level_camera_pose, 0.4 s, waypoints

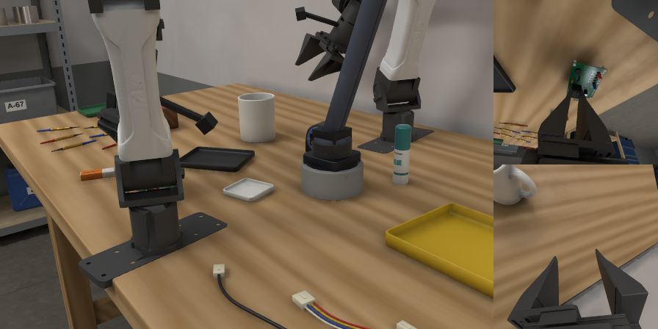R 134 196 1215, -51 84 20, -36 -42 83, 67. L -172 277 755, -21 97 11, -54 -2 -84, 14. Camera 319, -2 34 94, 100 5 0
R533549554449584520464458583067 L457569439479597511446498416014

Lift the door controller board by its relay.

R525545550445582512437449559059 L454561445474594520423492436004
